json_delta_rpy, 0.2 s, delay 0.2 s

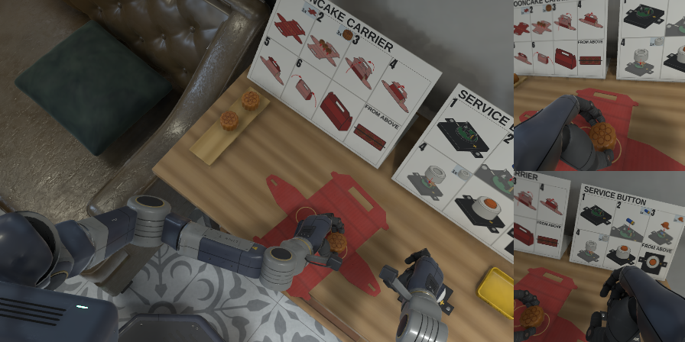R 591 -220 148, 2 42 -91, 100 -5 0, 14, tips 18 26 106, 17 68 107, 6 44 74, -10 40 66, -21 39 59. L 566 -83 42, 34 -40 -85, -81 -59 -4, 41, tips 15 -18 124, 23 -75 125, 6 -75 125, -10 -43 56, -22 -42 51. Base. Camera 202 -188 1291, 26 26 -93, 73 -69 1

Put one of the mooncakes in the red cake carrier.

{"right": {"grip": 0.14}, "left": {"position": {"x": -0.2, "y": -1.2, "z": -2.4}, "grip": 0.28}}
